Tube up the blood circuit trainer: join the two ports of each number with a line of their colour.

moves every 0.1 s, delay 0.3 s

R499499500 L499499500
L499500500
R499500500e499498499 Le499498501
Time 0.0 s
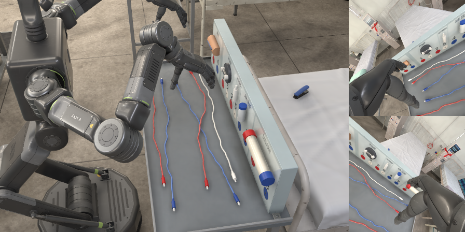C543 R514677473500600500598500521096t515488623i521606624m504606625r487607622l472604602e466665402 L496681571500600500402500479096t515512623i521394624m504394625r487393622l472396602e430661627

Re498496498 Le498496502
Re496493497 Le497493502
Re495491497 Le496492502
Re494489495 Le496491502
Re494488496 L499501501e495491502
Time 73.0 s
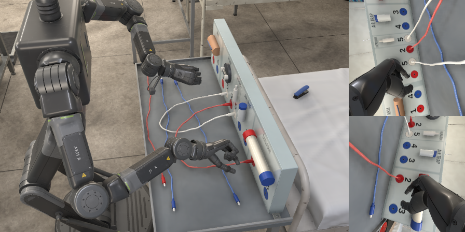C543 R550739439572557460552494585011t515529624i515565625m506544574r490540566l478539560e441712391 L522738558549557566417506556010t515471624i515435625m507457574r490460566l479461559e451687610

R497501492500517500500 L488502517500480500500
R498501492500517500500 L488502517500480500500e503507492
R498502492500517500500 L488502517500480501500
R499503492500516500500 L488502518500480501500
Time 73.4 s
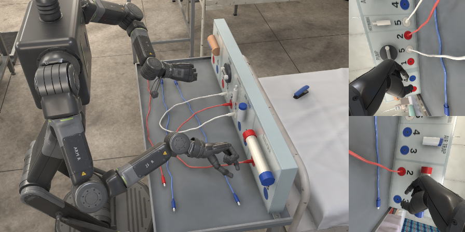C543 R548740435561558446570494571011t515529624i515565625m506544574r490540566l478539560e438720402 L516740565529558576405506532010t515471624i515435625m507457574r490460566l479461559e452691607

R501507491500516501500 L488507519499480500500
R504512491500515501500 L487513520500481500500
R507518491500515500500 L486519519500482500500
R510524492500513500500 L485524520500484500500
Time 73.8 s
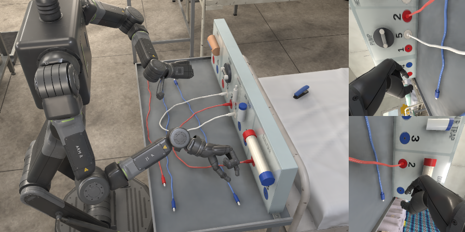C543 R547741431547558433584494554011t515529624i515565625m506544574r490540566l478539560e437726413 L511741572507558581400505505010t515471624i515435625m507457574r490460566l479461559e452694604

R510523493500511500500 L488523517500487500500
R507517495499508500500 L491517513500491500500
R504509497 L495509506500495500500
R501504499500501500500
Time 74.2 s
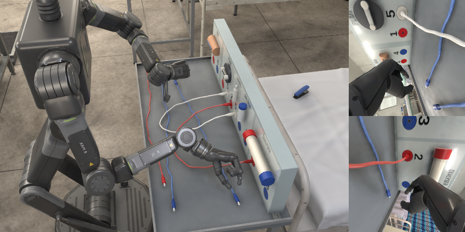C543 R549748427532559426593494535011t515529624i515565625m506544574r490540566l478539560e441728423 L505748580487559580402505480010t515471624i515435625m507457574r490460566l479461559e449699602

L499500500500499500500
hold
L499499500
hold
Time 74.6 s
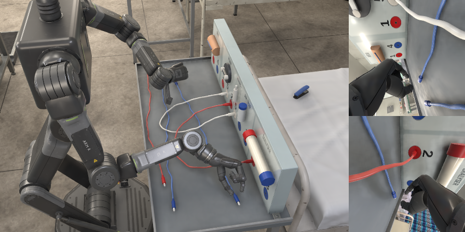C543 R551753425526558423596495528011t515529624i515565625m506544574r490540566l478539560e443728427 L502753583480559578404505471010t515471624i515435625m507457574r490460566l479461559e448701601

hold
R500499499
hold
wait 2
R500503499 L500503500
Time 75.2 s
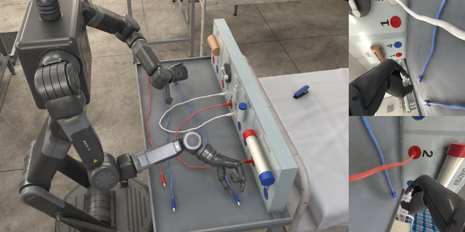C543 R551753425526559423596495529011t515529624i515565625m506544574r490540566l478539560e443728427 L502753583479559578405505471010t515471624i515435625m507457574r490460566l479461559e448701601

R500508499 L500508499
R499514500 L499515499500501500500
R499518501 L499518498e501504495
R499517501500499500500 L499517499
R500514500 L500513499
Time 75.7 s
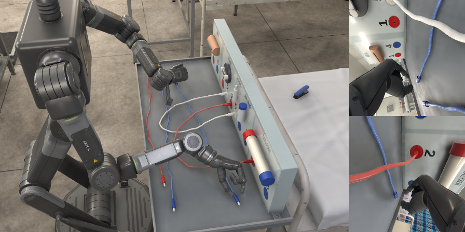C543 R552755425526558423596494528011t515529624i515565625m506544574r490540566l478539560e443728427 L502755583479559578405505471010t515471624i515435625m507457574r490460566l479461559e448702601

R500508500 L499509500
R499505500 L499505500
hold
Lt502500500
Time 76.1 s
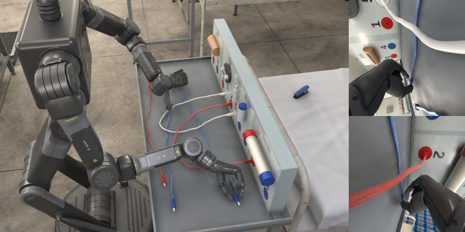C543 R552762425527558423595495529011t515529624i515565625m506544574r490540566l478539560e443729428 L502762583480559578404505471010t515471624i515435625m507457574r490460566l479461559e448704599

hold
R500500499t503499500
L500500500t503501501
Rt502504500i500495500 Lt502496500i500505500
hold
Ri500495500 Lt502495500i501505500
Rt502504500i501495500 Lt502495500i501505500
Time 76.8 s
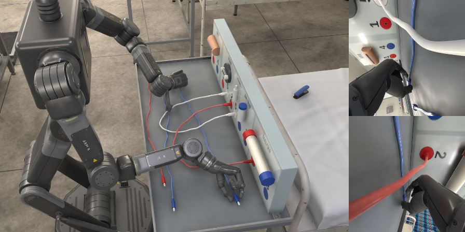C543 R552763425527558423595495529011t513529624i515565625m506544574r490540566l478539560e443729428 L502762583480559578404505471009t513471624i515435625m507457574r490460566l479461559e447704598

R500500500t502504500i501495500 Li501505500
Rt502504500i501494500 Lt502495500i501506500
Rt501500500i500497499 Lt502498500i501504499
Rt502506498i501492497m500500499r500500499l501500499 Lt502492498i501509497m500500499r500500499l500500499
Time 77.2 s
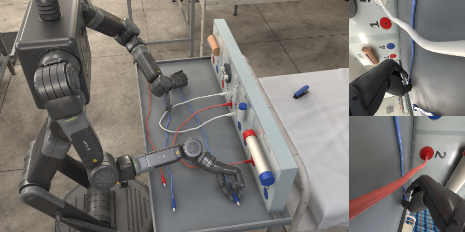C543 R552763425527558423595495529004t513533624i516560626m506544574r490540566l478539560e443729428 L502762583480559578404505471003t513466624i516440626m507457574r490460566l479461559e447704598

Rt502511496i502488495m500500497r500500497l501500497 Lt502487495i502514494m500500497r500500497l501500497
Rt503515495i503485494 Lt503485494i503515494
Rm500500497r500500497 Lt503485495i503516495m500500497r500500497
Rm500500497r500500497l501501497 Li503515495m500500497r500500497l501499497
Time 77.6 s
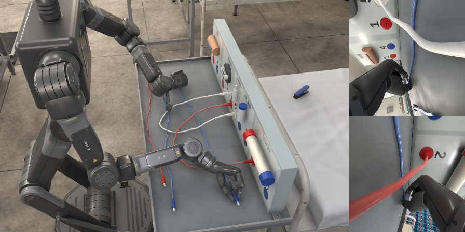C543 R552763425527558423595494529002t514534624i516558626m506544574r490540565l479539559e443729428 L502762583480559578404505472001t514465625i516442626m507457574r490460565l479461559e447704598

R498499500i502486495m500500497 L498500499m500500497
R496497500m500500497r500500497 L497497499m500500497r500500497
R492491500500499500500m500500497r500501497l500500498 L493491498500502500500m500500497r500500497l500500498
R486483500500498500500t502509498i502491497m500500497l500500498 L488484497500503500500
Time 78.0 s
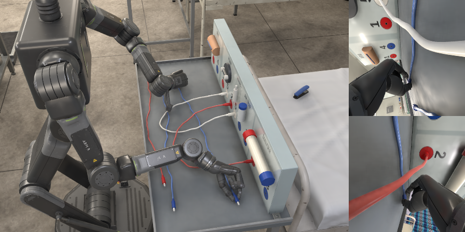C543 R552762425527558423595494529001t514535624i516557625m506544570r490540561l479539556e443729428 L502762583480559579404506471000t514465624i517442626m507457569r490460561l479461555e447704598

R475478499500497500500t501506498i501494498m500500497r500501498 L483478496500503500500t502490497i500511496m500500497r500499497l500500498
R463475496m500500497l500501499 L478475494500503500500t502493498i500507497l500499499e487499511
R452474494500498500500t501507498r499501499 L474475493500503501500m500499498r499499499e464519504
R446473493500498500500t501508498i501492497 L471474493500503501500t502492498i501508497r499498500l500499500e444535496
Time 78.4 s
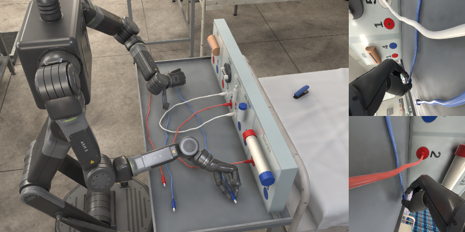C543 R548759425528559424595495531002t514534624i516557625m506544566r490541558l479540553e440729426 L499758582482559579404505474000t514465624i517442626m507457566r491460558l479460553e446703600

R442475493500497500500t501510498i501490497m500501499r500501499l500501499 L468475497501503500500t501491498i501510497e440535491
R440477493499497500500t502511497i502489496r500501499 L468476498501503500500t501489497i501512496r500499499l500499499e449524492
R439481494499497501500t502513496i502488496 L468480497501504500500t501488496i502513496m500499499e457515495
R439484495500497501500t502514495i503486495 L469484497501504500500t502486495i503514495e462509498
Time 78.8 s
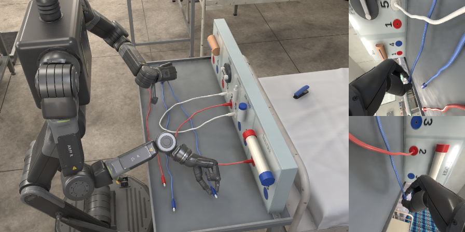C543 R529749423531559425594494534002t514534624i516557625m506544564r490542557l479541552e424729418 L489748579485559579402504478001t515465624i516442626m507456564r490458557l479459552e434709602

R446488496500496501500i502486495r500501499 L474489499501506500500t501488496i502513496r500499499e467503502
R456490499499494500500m500500499 L482490501500508501500t501493498i501508497e473497507
R480492505499491500500 L498493504500511501500m500500501r500500501e480493511
R507495511500488501500t501511497i502488496 L517494509500515501500m500501501l500500501e487489514
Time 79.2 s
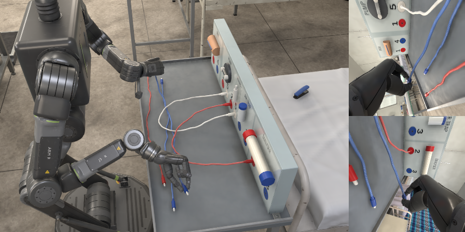C543 R505741421535559427592495539002t514535624i517558626m507545563r490543557l478541551e402723409 L476741578490559580401505484001t514464624i516442626m507455563r490458556l478458551e416716600

R529496517500486501500t501506498i501492497 L532496513500518501500i501508498m500501502e495483520
R539497520499485501500t501505499i501493498m500500501 L540497515500519501500t501492498
R539498523499483501500m500499502r500499501 L541498514500520501500t501490497i501510497m499500500
R535498526500483501500t501508498 L537499512500521501500t501489497i502512496m500499499r500500499
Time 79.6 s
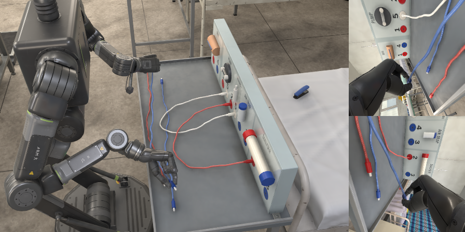C543 R499738424544559432586495552002t514535624i516557626m507545562r490543556l478541551e392715401 L477738580503559581400504501001t514465624i516442625m507455564r490457557l478458552e407714604

R530499530500483501500t501510497i502491497 L532499510500521500500t501488496i502513495l500500499
R526499533500483501500t501511496i502489496m500501499r500501500 L528499509499520500500t502486496i503514495m500500499
R525499535500483501500t501512496i502488495 L527500508499521501500t502485495i503515494m500500499
R524500535501483501500t501513496i502486495r500501499 L527500507499521501500
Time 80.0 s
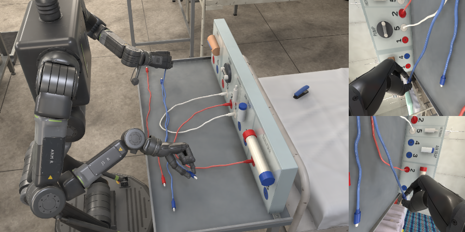C543 R514738434557559443572497569002t514534624i516558626m507544564r490542557l478541551e409717395 L493737585524558578404502528001t514465624i516442626m506455564r490457557l478458552e408705614

R523501536501483501500 L526501507499521501500r499499499
R521501536500483501500 L525501507499520501500
R519502537500483501500t502514496 L523502507500520501500
R517503537500483501500 L521503506500520501500
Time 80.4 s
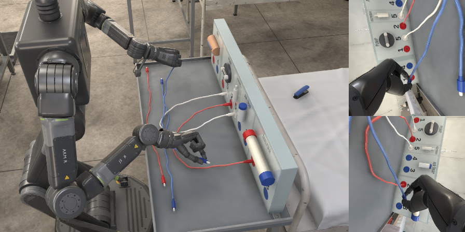C543 R524738448568559457554498584002t514535624i516557625m507545563r490543556l478541551e423717394 L505737588544559567416502554001t514465624i517443626m507455563r490458556l478458551e409694622

R516504538500483501500 L520504506499521501500
R515504538500483501500 L519504505499521501500
R514504538501483501500 L518505505499521501500
R512505538501483501500 L517506502500521501500t502487496i501512496
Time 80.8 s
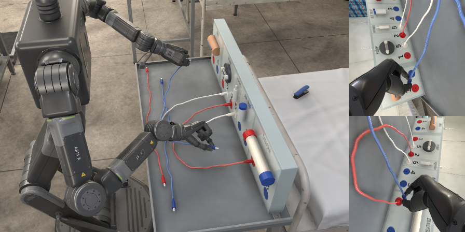C543 R532739464576560473534499594002t513535624i516557626m507545563r490543556l478541551e437716395 L514739590560560553433500575001t514465624i517443626m507455563r489457556l478458551e410686626

R510506537500484501500 L515506501500520501500t503486495i502514495
R508507537500484501500 L513506499499520501500t503487496i501512496
R508508534500485501500 L513507501499518500500t503485495i502515494
R510509530501487501500 L514508502500515500500e532483497
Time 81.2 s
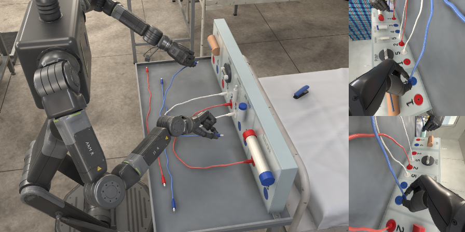C543 R537741480579561491512499599002t513535624i516557626m507545563r490543556l478541551e450713398 L522741591572561534457500590001t514465624i517442626m507455563r489457556l478458551e414678629

R514510524501490501500 L517510502500512501500t502488496i502513495e528493494
R519511515 L519511502500507502500t502492498i501509498e527502491
R522512509500497500500 L522512503500503501500t501493498i500507498r500500501e524505490
R522512506t503511496i502488496 L522512503m500500501r500501501l501500501
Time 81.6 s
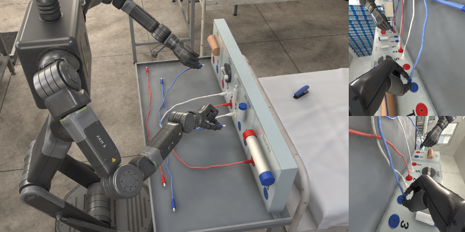C543 R541745494579561506493500600002t513535624i516557626m507545563r490543556l478541551e463710403 L528744591577561517479500598001t514464624i516442626m507455563r489457556l478458551e426669629

R519510503t502507498i501493498 L520510503i501508497r500501502
R514507502t502505498i501494498 L514507502m500501502l501501501
R507504501m500499501r499499501 L507503501
R503501500l500500501 L502500500
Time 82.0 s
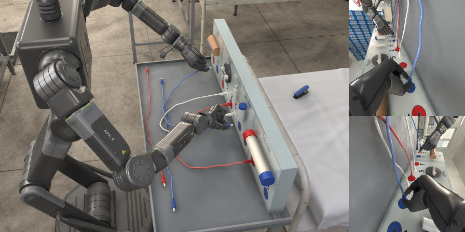C543 R550750499578562509489500599002t514535624i516558626m507545563r490543556l478541551e471707408 L537750593577562513483500599001t514465624i516442626m507455563r490457557l478458551e436671626

Ri500494498m500499502r500499501
hold
L500499499
hold
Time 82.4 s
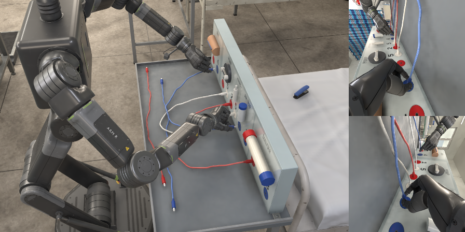C543 R553752499578562509489500599002t514534624i517558626m507544564r490542557l478541552e474706410 L540751594577562513483500599001t514465624i516442626m507456565r490458558l478459552e440673623

hold
R500498500500499502500 L501498498500501502500
R502498500500497503500 L503497498500502504500
R504498500 L505497498
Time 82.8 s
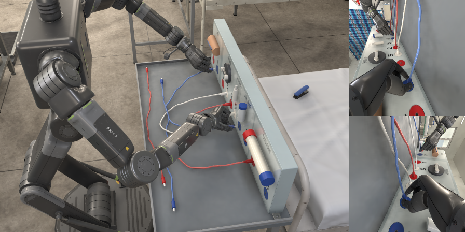C543 R553752499578562509489500599002t515534624i516558626m507544565r490542557l478541552e474706411 L540751594577562513483500599001t514465624i516442626m507456565r490458558l478459552e440673623

R505499499500499501500 L505498499
R504499500 L504499500
R503498500 L503498500
R503499500 L503498499
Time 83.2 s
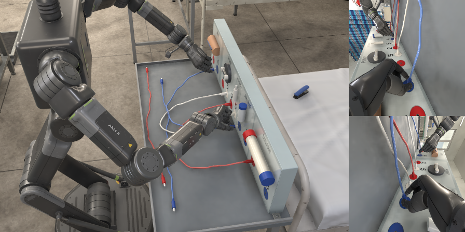C543 R555752500576564511486499599002t515534624i516558626m507544565r490542557l478541552e477702410 L542751593575565512485500599001t514465624i516442626m507456565r490458558l478459552e443671622

R503499499 L504498500
R504498499 L505498500t499492498i502510497
R504498499 L506498501500499500500t499490497i502511496m500499499r500499499l500499500
R504499499t499507499i501493498 Lt498489497i502513496l500499499
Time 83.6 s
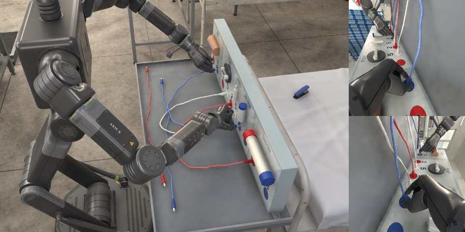C543 R556752500576564511486499599002t515534624i516558626m507544565r490542557l478541552e478701411 L543751593575565511485500599001t515465624i516442626m507456565r490458558l478459552e445671622

Rt499508498i502491497m500500499 Lt500487496i502514495m500499498
R502499499t499509497i502490496r500501499l501500499 Lt500486495i502515495r500500499
Rt499511497i502488496m500501498 Lt500485495i502515494
Rt499512496i502487496l500500499
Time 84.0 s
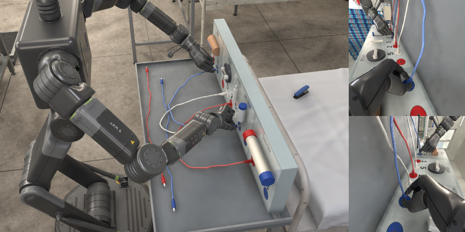C543 R557752500576564511486499599002t515535624i516558626m507544565r490542557l478541552e479700412 L544751593575565512484500599001t515465624i516442626m507455564r490457557l478458552e446671621

Rt499514495i502486495 Li503516494
Rt499515495i502485494 Lt500484495
L503497501
R503499499i502485494
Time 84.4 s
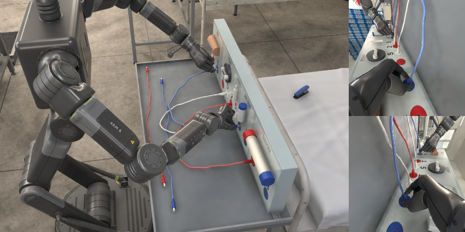C543 R557751500576564511486499599002t515535624i517557626m507545563r490543556l478541551e480700412 L544751593575565512484500599001t514464624i516443625m507455563r490457556l478458551e446671621

R504499499 L505498501
R505498500
R505498500 L506498500
R505499500 L506498500
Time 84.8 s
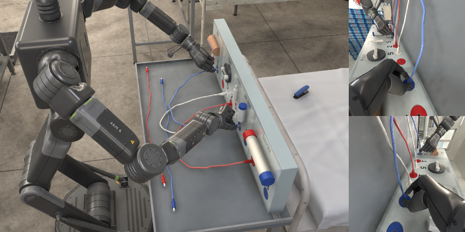C543 R557751500576564511486499599001t514535624i516557625m507545563r490543556l478541551e480700412 L544751594575565512484500599000t514464624i517443626m507455563r490457556l478458551e446671621

R505499499 L506498500
L505498501
hold
hold
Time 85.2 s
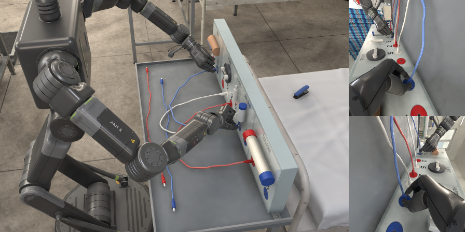C543 R558751500576564511486499599001t514535624i516557625m507545563r490543556l478541551e480700412 L545751594575565512484500599000t514464624i517443626m507455563r490457556l478458551e447671620

R503500500t500512496i502487495 L504499500t501487495i502514495
R502501500t500505498i501495498 L502500500t500494498i500506498
R500501499t500499500i500501500 L501500500t500501500i500499500
Rt500499500i500501500 L500500500t500501500
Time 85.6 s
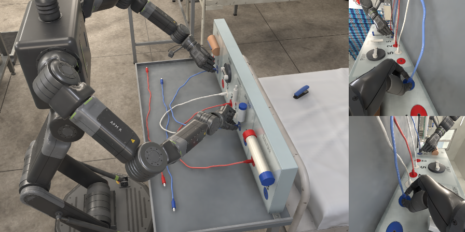C543 R558751500576564511486499599001t514535624i516557625m507545563r490543556l478541551e481700412 L545751594575565512484500599000t514464624i517443626m507455563r490457556l478458551e447671620

R499500499t500498500i500502500 L499499499t500502500i500498500
Rt500498500i500502500 Lt500502500i500498500
R495500499501500498500t500496500i499504500m500500501 L495500499499501498500t500504500i499496500m500500501
R491500497502500496500t500496500i499505500m500501503r500498504l501499504 L491500499499501495500t501505500i499495500m500499503r500502504l500500503
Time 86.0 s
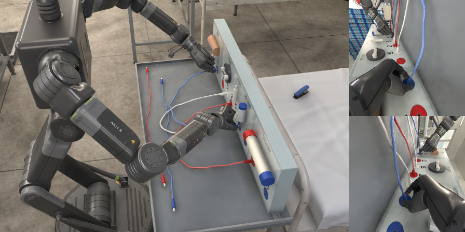C543 R558752500576564511486499599004t514534624i516559626m507545563r490543556l478541551e480700412 L545751594575565512484500599003t514466624i517441626m507455563r490457556l478458551e446671620

R486500496504500495500m500499506r500499504l500499503 L486500498498501493500t501504500m500501507r500501504l501502505
R487499496504500494500m500497506r500497505l501498506 L486499499498501492500t501502500m500503506r500503505l500501503
R489500497503500495500t501500501m499498506r500497504 L489500499498501493500m500502506r500501506l501502505
R493501498502500496500m499500505r500498504l501499504 L493502500m499500505
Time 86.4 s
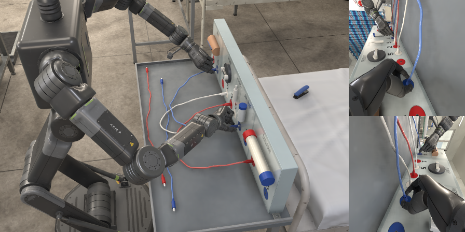C543 R556752500578561512486498599010t514529624i515563625m507546565r490542558l478541553e478702411 L543752594578562511485502599010t514470624i516436626m507454565r490458558l478458553e444673621

Rt501500500r500500502 L497501499500500498500
R499500499501500499500m500500502r500500502l500500502 L499500499500500499500m500500502r500500502l500500502
Rm500500502r500501501 Lm500500501
Rm500500501r500501501
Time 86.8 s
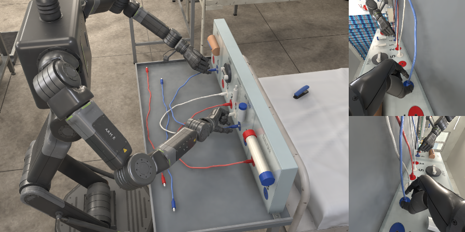C543 R553752499582556514486495599011t515529625i515565626m506543572r490539564l479539558e472706409 L539752594582557509486505599011t515472624i516435626m506457572r490460565l479461558e437678623

Rr500501501
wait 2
L499499497
hold
R499499499
hold
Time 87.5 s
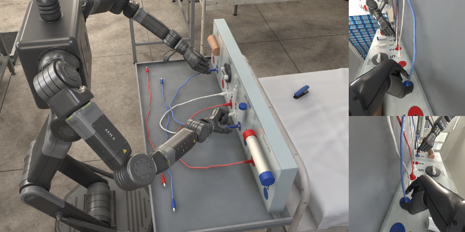C543 R553752499582556515486494599011t515529624i515565626m506543574r490540566l479539560e471707409 L539752594582556509486505599011t515472624i516435626m506457574r490460566l478461560e437678623

hold
Rt500504500i501495500 Lt500495500i500507500
L498498499
Ri500494500 L499498499t500495500i500507500
Rt500503500i500494500 Lt500495500i501507500
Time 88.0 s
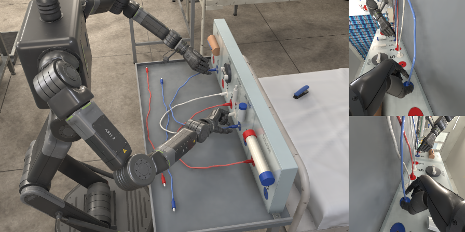C543 R553752499582556515486494599011t515529624i515565626m506543574r490540566l479539560e471707409 L539752593582556508486505599011t515472624i516435626m506457574r490460566l478461560e437678623

R500498499t500503500i500495500 Lt500495500i501507500
Rt500503500i501494500 Lt500495500i501507499
Rt500504500i500499499 Lt500499500
Rt500504500 Lt500492498i501511497m500500499r500500499l501500499
